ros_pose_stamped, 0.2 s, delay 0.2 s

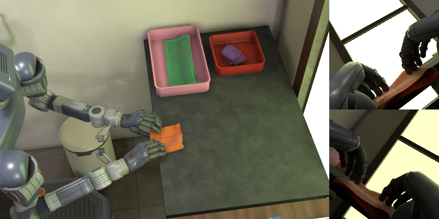R 504 -5 -1, 78 30 -55, 51 19 84, 39, tips 15 19 124, 21 73 126, 4 73 126, -12 74 121, -28 77 110. L 503 79 -2, 78 -31 -55, -51 20 -84, 39, tips 15 -20 124, 21 -73 125, 4 -74 125, -13 -73 122, -28 -75 109. Base. Camera 485 -957 1429, 4 62 -78, 99 -12 -5
right_pose: {position: {x: 0.5037, y: -0.0051, z: -0.0009}, orientation: {x: 0.501, y: 0.722, z: 0.392, w: 0.270}}
right_gripper: {position: 0.0392}
right_thumb: {thumb_x: 0.0153, thumb_y: 0.0188, thumb_z: 0.1244}
right_index: {index_x: 0.0214, index_y: 0.0728, index_z: 0.1257}
right_middle: {middle_x: 0.0044, middle_y: 0.0732, middle_z: 0.1255}
right_ring: {ring_x: -0.0123, ring_y: 0.0736, ring_z: 0.1213}
right_little: {little_x: -0.0278, little_y: 0.0769, little_z: 0.1095}
left_pose: {position: {x: 0.5029, y: 0.0791, z: -0.0016}, orientation: {x: -0.496, y: 0.726, z: -0.394, w: 0.267}}
left_gripper: {position: 0.0387}
left_thumb: {thumb_x: 0.0149, thumb_y: -0.0195, thumb_z: 0.1240}
left_index: {index_x: 0.0211, index_y: -0.0730, index_z: 0.1251}
left_middle: {middle_x: 0.0038, middle_y: -0.0735, middle_z: 0.1253}
left_ring: {ring_x: -0.0127, ring_y: -0.0730, ring_z: 0.1220}
left_little: {little_x: -0.0278, little_y: -0.0752, little_z: 0.1093}
base: {forward: 0.0000, left: 0.0000, turn_left: 0.000}

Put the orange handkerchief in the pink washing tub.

right_pose: {position: {x: 0.5011, y: -0.0037, z: 0.0028}, orientation: {x: 0.501, y: 0.723, z: 0.392, w: 0.270}}
right_gripper: {position: 0.0259}
right_thumb: {thumb_x: 0.0154, thumb_y: 0.0250, thumb_z: 0.1244}
right_index: {index_x: 0.0214, index_y: 0.0637, index_z: 0.1257}
right_middle: {middle_x: 0.0044, middle_y: 0.0653, middle_z: 0.1255}
right_ring: {ring_x: -0.0123, ring_y: 0.0676, ring_z: 0.1212}
right_little: {little_x: -0.0279, little_y: 0.0700, little_z: 0.1095}
left_pose: {position: {x: 0.5010, y: 0.0780, z: 0.0019}, orientation: {x: -0.496, y: 0.727, z: -0.394, w: 0.267}}
left_gripper: {position: 0.0281}
left_thumb: {thumb_x: 0.0149, thumb_y: -0.0246, thumb_z: 0.1240}
left_index: {index_x: 0.0211, index_y: -0.0669, index_z: 0.1251}
left_middle: {middle_x: 0.0039, middle_y: -0.0656, middle_z: 0.1253}
left_ring: {ring_x: -0.0127, ring_y: -0.0636, ring_z: 0.1220}
left_little: {little_x: -0.0278, little_y: -0.0673, little_z: 0.1093}
base: {forward: 0.0002, left: -0.0001, turn_left: 0.000}
